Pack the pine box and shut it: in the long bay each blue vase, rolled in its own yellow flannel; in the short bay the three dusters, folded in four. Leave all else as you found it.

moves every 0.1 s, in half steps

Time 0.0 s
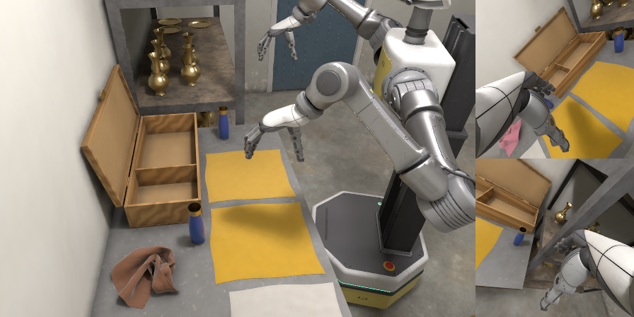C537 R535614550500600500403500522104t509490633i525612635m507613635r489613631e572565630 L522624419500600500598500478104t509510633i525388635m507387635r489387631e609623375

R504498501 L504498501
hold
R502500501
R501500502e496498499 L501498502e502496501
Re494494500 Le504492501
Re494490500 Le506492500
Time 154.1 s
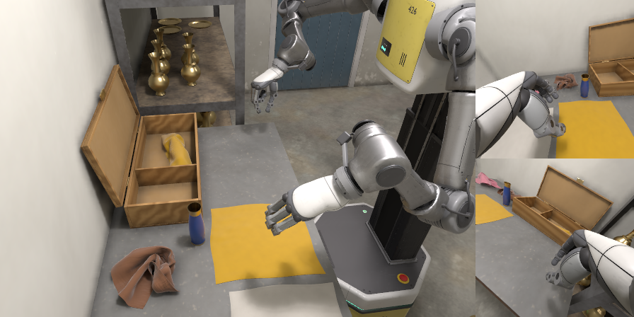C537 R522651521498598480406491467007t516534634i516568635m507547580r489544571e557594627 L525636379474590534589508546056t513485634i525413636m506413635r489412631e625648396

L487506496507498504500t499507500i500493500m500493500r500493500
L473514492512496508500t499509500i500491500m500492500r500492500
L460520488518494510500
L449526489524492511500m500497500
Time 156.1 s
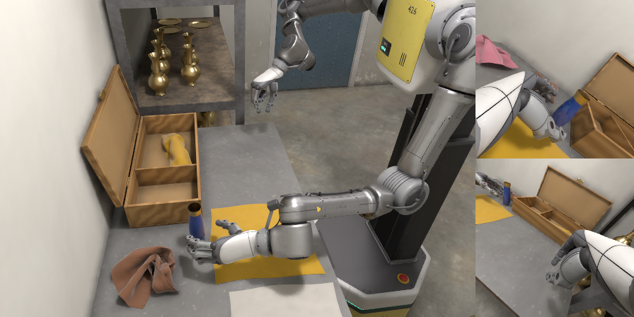C537 R521651521498598480406491467007t516534634i516568635m507547580r489544571e558594627 L477667394437534570574500567075t511494634i525404636m506404635r489404631e607653416

L471514535e480494504
L480508525
L488504517
L496500507
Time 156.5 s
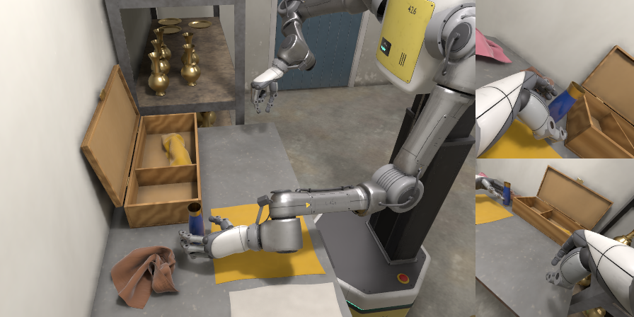C537 R521651521498598480406491467007t516534634i516568635m507547580r489544571e558594627 L473669399437534570574500567075t511494634i525404636m506404635r489404631e604652418

hold
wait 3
L502498499
L503500497
hold
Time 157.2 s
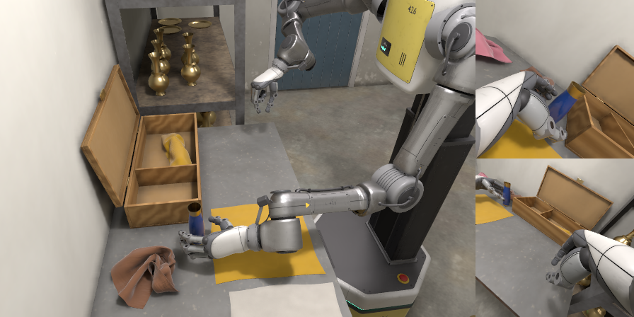C537 R521651521498598480406491467007t516534634i516568635m507547580r489544571e558594627 L473669399437534569574500567075t511494634i525404636m506404635r489404631e604652418

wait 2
Lt500497500i500501500m500503500r500504500
Lt501496500i500503500m500505500r500505500
Lm500505500r500505500
Lt501496500i500503500m500505500r500505500
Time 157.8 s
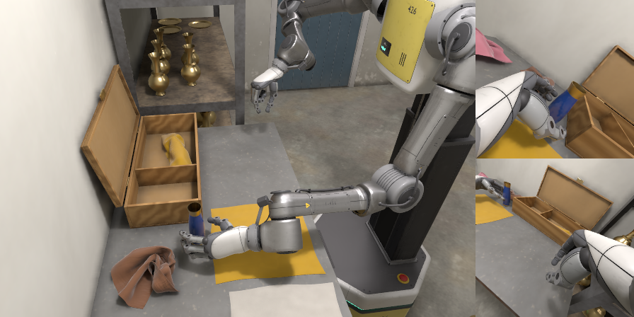C537 R521651521498598480406491467007t516534634i516568635m507547580r489544571e558594627 L473669399437534569574500567068t512491634i525406636m506409635r489409631e604652418

Lt501496500i500503500m500505500r500505500
Lm500505500r500505500
Lt501496500i500503500m500505500r500505500
Lt501496500i500503500m500505500r500505500
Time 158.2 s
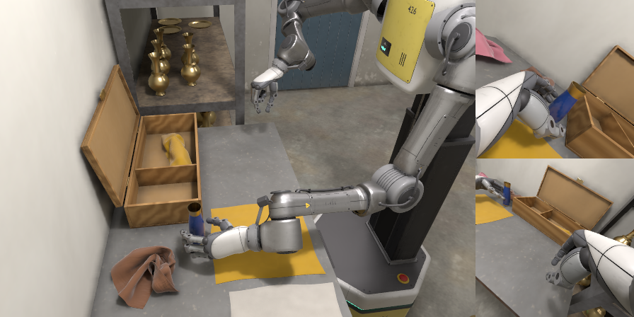C537 R521651521498598480406491467007t516534634i516568635m507547580r489544571e558594627 L473669399437534569574500567059t512487634i525409636m506415636r489415631e604652418

Lt501496500i500503500m500505500r500505500
Lt501496500i500504500m500505500r500505500
Lt501496500i500504500m500505500r500505500
Lt501496500i500505500m500505500r500505500
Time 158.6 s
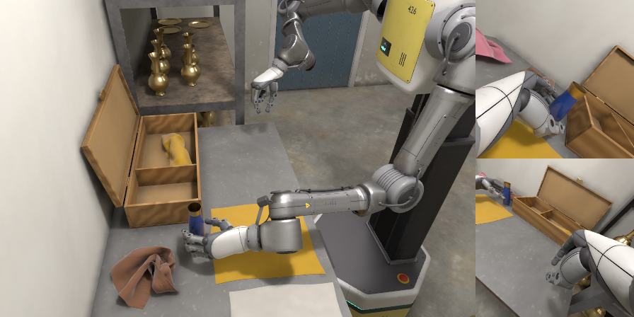C537 R521651521498598480406491467007t516534634i516568635m507547580r489544571e558594627 L473669399437534569574500567048t513482634i525414636m506421636r489421631e604652418

Lt501496500i500505500m500505500r500505500
Lt501496500i500506500m500501500r500505500
Lt501496500i500506499r500505500
Lt500501500i500507500r500505500
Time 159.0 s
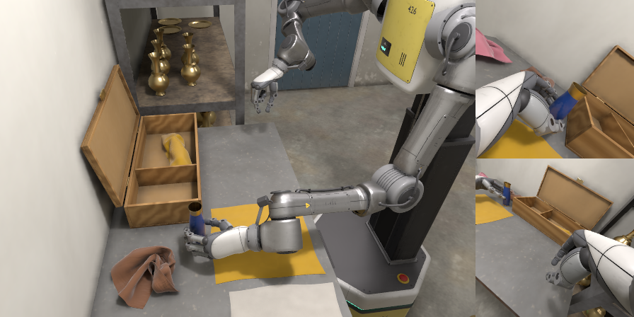C537 R521651521498598480406491467007t516534634i516568635m507547580r489544571e558594627 L473669399437534569574500567041t514478634i525421635m506422636r489427631e604652418

Lt500501500i500506500r500502500
Li500505500r500499500
Li500506500
Lt500495499i500503499m500502499r500501500
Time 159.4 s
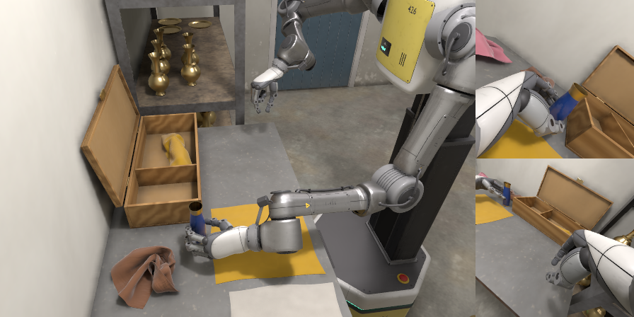C537 R521651521498598480406491467007t516534634i516568635m507547580r489544571e558594627 L473669399437534569574500567040t513481634i525426636m506422636r489426631e604652418

Lt501488498i499506498m500504499
Lt502481497i499508498m500505499
Lt501481497i499510498m500504499r500503499
Lt501482497i499512498m500504499
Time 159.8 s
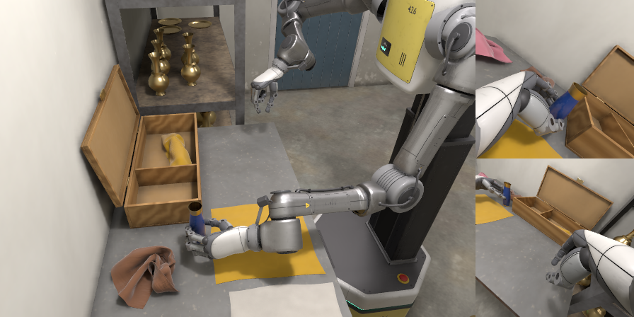C537 R521651521498598480406491467007t516534634i516568635m507547580r489544571e558594627 L473669399437534570574500567036t514477634i525425636m506425635r489428631e604652418

Lt501483497i499513497m500505499
Lt501483496
Lt501482496
L504492499t501482496
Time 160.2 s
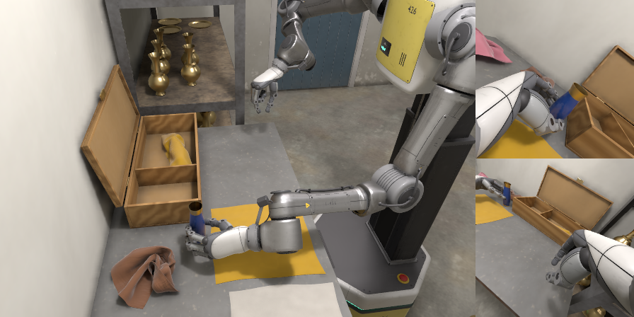C537 R521651521498598480406491467007t516534634i516568635m507547580r489544571e558594627 L473669399437534570574500567036t514477634i526426636m506425635r489429631e604652418

L507482496497502497500t501482496
L516466490493504496500t501482496r500501500
L526450483490508493500t501482496
L534450483485510489500t501482496
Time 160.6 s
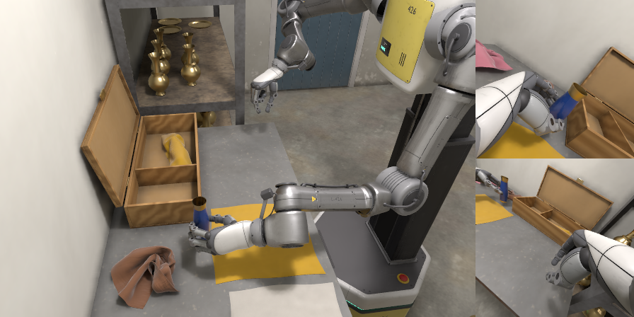C537 R521651521498598480406491467007t516534634i516568635m507547580r489544571e558594627 L477662396441541570577500564036t514477634i526426636m506425635r489429631e606652415

L539464487479510485500t501482496
L540480493476512484500t501482496
L537486496475514486500t501482496
L535486500475514486500t501482496m500505498
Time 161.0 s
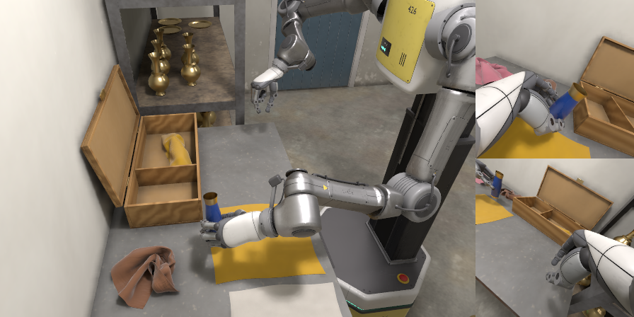C537 R521651521498598480406491467007t516534634i516568635m507547580r489544571e558594627 L485659394453560565582502557035t514477634i526426636m506425635r489429631e610651408

L535488500474512484500t501482496
L535488502473512486500t501482496
L534490506475512486500t501482496i498512497
L532490505475512486500t501482496
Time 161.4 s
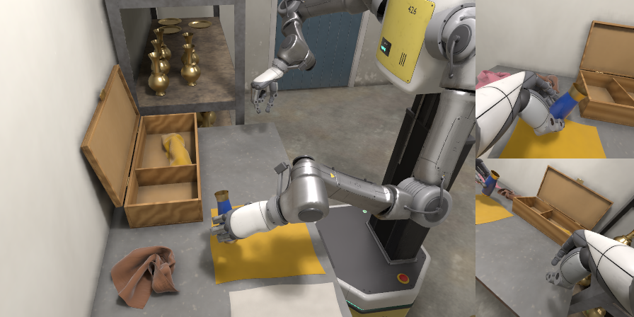C537 R521651520498598480406491467007t516534634i516568635m507547580r489544571e558594627 L492658395464574556586503551035t514477634i526426636m507426635r489429631e613649402

L531492507474514484500t501482496
L531492507474514484500t501482496
L529492507476512484500t501482496
L529494509475512486500t501482496
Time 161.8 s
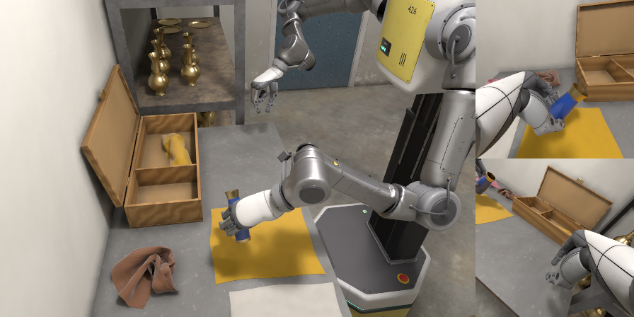C537 R521651520498598480406491467007t516534634i516568635m507547580r489544571e558594627 L500657396480589541591502541035t514477634i525426636m506426635r489429631e615647396

L529494509473512486500t501482496
L528496511473512486500t501482496
L526498510472512489500t501482496
L526504510471510491500t501482496
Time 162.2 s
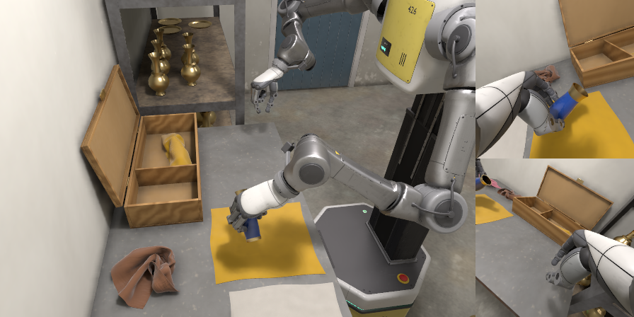C537 R521651520498598480406491467007t516534634i516568635m507547580r489544571e558594627 L506658397491597523594501533035t514477634i525426636m506426635r489429631e615644392

L528508511471510493500t500482496
L527512514471512493500t500482496
L527518514471512491500t500482496
L525520514471510491500t500482496
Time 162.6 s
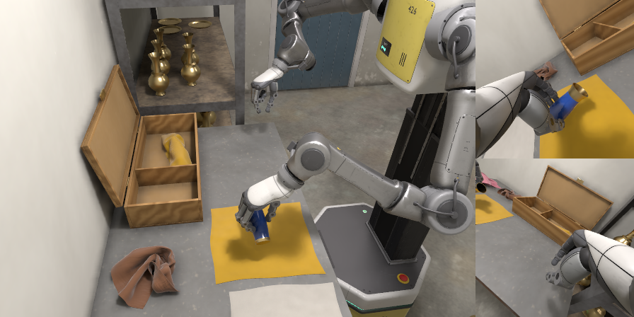C537 R521651521498598480406491467007t516534634i516568635m507547580r489544571e558594627 L511661399497600501597502525035t514477634i525426636m506426635r489429631e618644390

L525524514471510493500t500482496
L524528516471510493500t500482496
L524530516471510493500t500482496
L523530515473510492500t500482496
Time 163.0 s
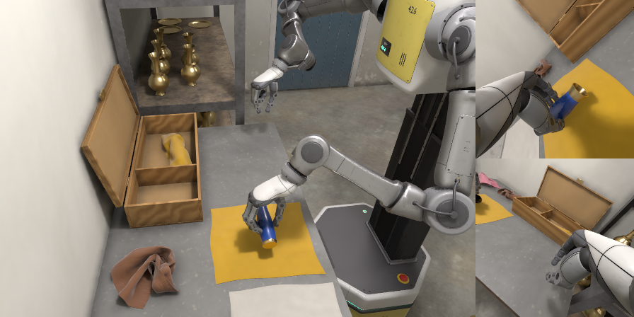C537 R521651521498598480406491467007t516534634i516568635m507547580r489544571e557594627 L516668401502598479598502518035t514477634i525426636m506426635r489429631e620645391

L521528515475510492500t500482496
L515522513481508494500t500482496
L510512507489504497500t500482496
L507506504494502498500t500482496
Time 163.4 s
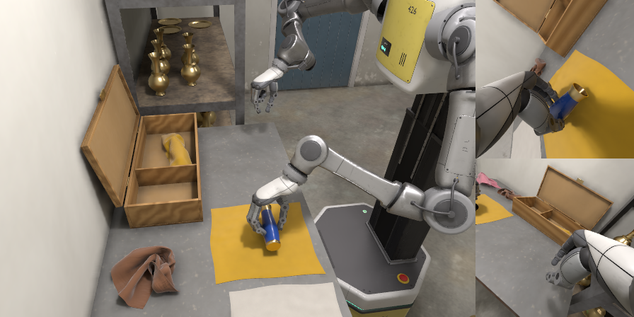C537 R521651521498598480406491467007t516534634i516568635m507547580r489544571e557594627 L519672402504594467599500513035t514477634i525426636m506426635r489429631e621645391

Lt500482496
Lt500482496
Lt500482496
Lt500482496
L502498501t500482496
L502504499498500501500t500482496
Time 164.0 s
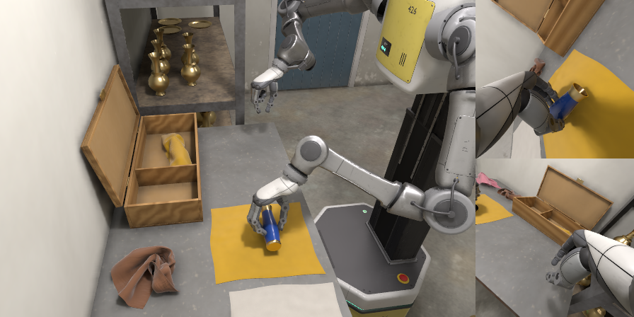C537 R521651521498598480406491467007t516534634i516568635m507547580r489544571e557594627 L519673403504594467599500512035t514477634i525426636m506426635r489429631e622645391

L502508499496500501500t500482496
L502508499496500499500t500482496
L501508498496500499500t500482496
L501508498t500482496
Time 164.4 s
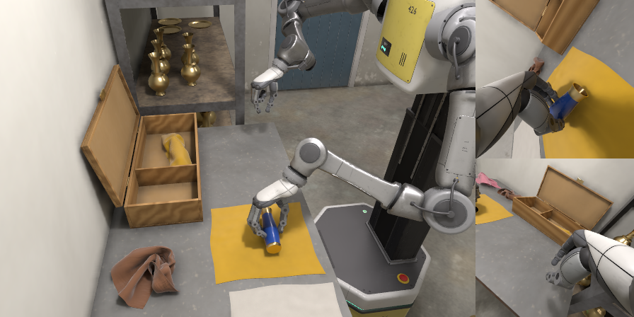C537 R521651521498598480406491467007t516534634i516568635m507547580r489544571e557594627 L519675402505593464599500513035t514477634i525426636m506426635r489429631e622646392

L502508499498500501500t499482496
L502508499t499482496
L502504499498500499500t499482496
Lt499482496
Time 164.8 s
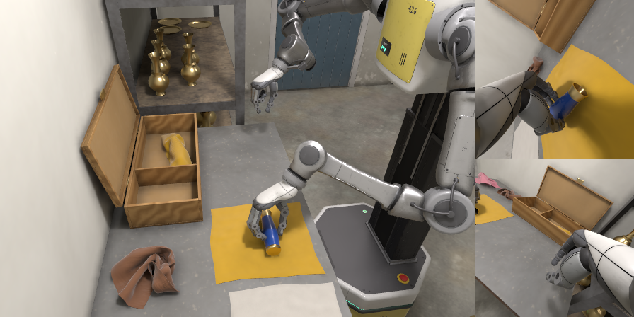C537 R521651521498598480406491467007t516534634i516568635m507547580r489544571e557594627 L519676402505593462599500513035t514477634i525427636m506426635r489429631e622646392

Lt499482496
Lt499482496
L502500501t499488498i499508498m500503499
Lt500497500i500502500m500501500
Lt500501500i500499500m500499500r500499500
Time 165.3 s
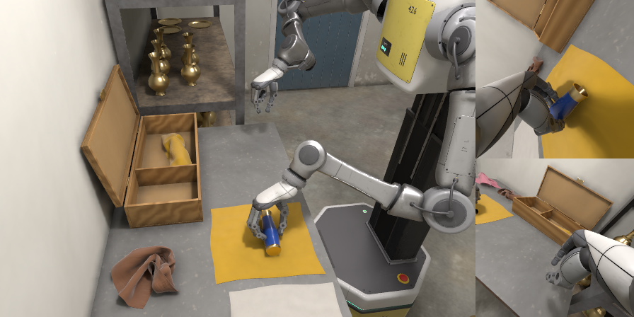C537 R521651521498598480406491467007t516534634i516568635m507547580r489544571e557594627 L519677402505592462599500513036t514478634i525426636m506426635r489430631e622646392

hold
Lt500500499i500499500m500499500r500498500
Lt500501500i500499500m500499500r500498500
Lt499503500i500496500m500496500r500495500
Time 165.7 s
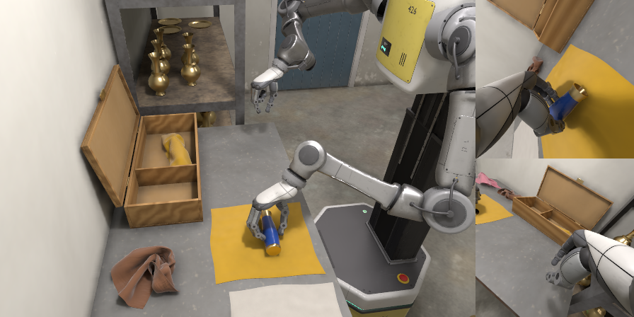C537 R521651521498598480406491467007t516534634i516568635m507547580r489544571e558594627 L519677402505592462599500513040t514480634i525424636m507424635r489427631e622646392

Lt499507500i500491499m500491500r500490500
Lt499508499i500488499m500489500r500488500
Lt499507500i500489500m500490501r500487500
Lm500494500r500491500
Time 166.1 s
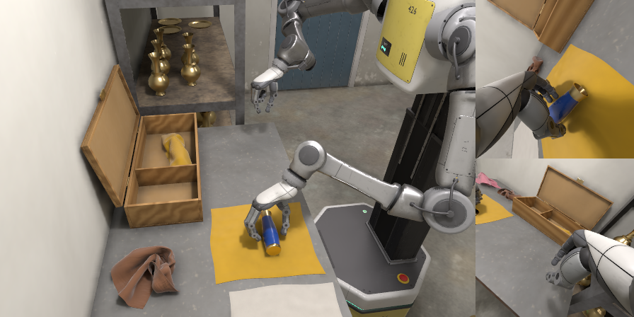C537 R521651521498598480406491467007t516534634i516568635m507547580r489544571e558594627 L519677402505592462599500513060t512488634i525412636m507412635r489413631e622646392

Lt500501500m500497500
hold
Lt500499500
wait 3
L502486499502500501500
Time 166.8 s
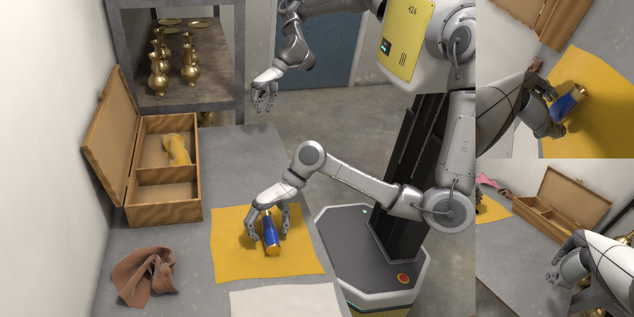C537 R521651521498598480406491467007t516534634i516568635m507547580r489544571e557594627 L519677402505593462599500513062t512488634i525410636m507410635r489410631e622646392

L503470497504500501500
L506454494506502502500
L511444491510504503500
L519450485515508511500
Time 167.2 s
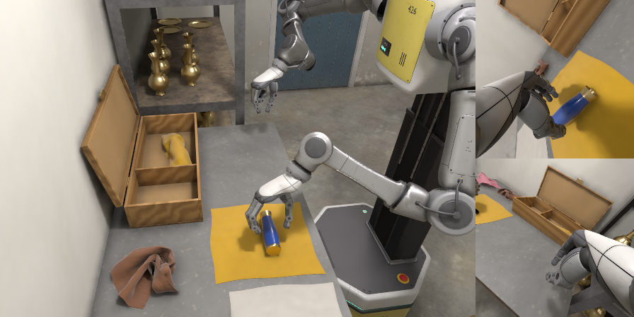C537 R521651521498598480406491467007t516534634i516568635m507547580r489544571e557594627 L520667400502595468599502510062t512488634i525410636m507410635r489410631e622644389

L532464478519510518500
L549478469522512523500
L559484465520512525500
L550490471515508519500
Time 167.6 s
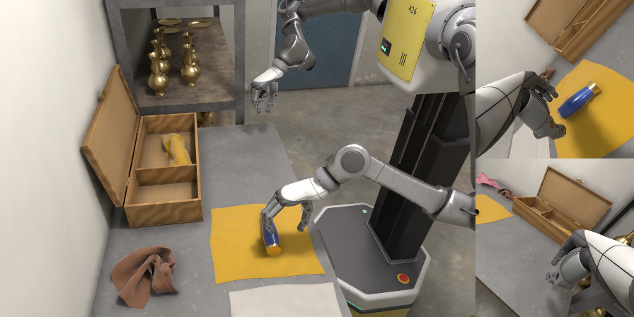C537 R522651520498598480406491467007t516534634i516568635m507547580r489544571e558594627 L530662395484597482598517503062t512488634i525410636m507410635r489410631e642641383

L533494481509504513500
L516500490505502506500
L505500497
hold
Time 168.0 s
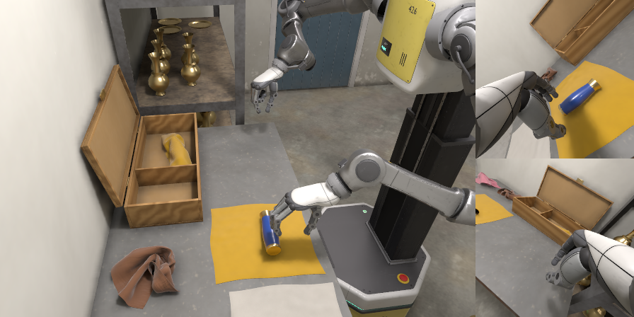C537 R521651521498598480406491467007t516534634i516568635m507547580r489544571e557594627 L532662393480597486598521502062t512488634i525410636m507410635r489410631e651639382

hold
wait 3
L501500502
hold
hold
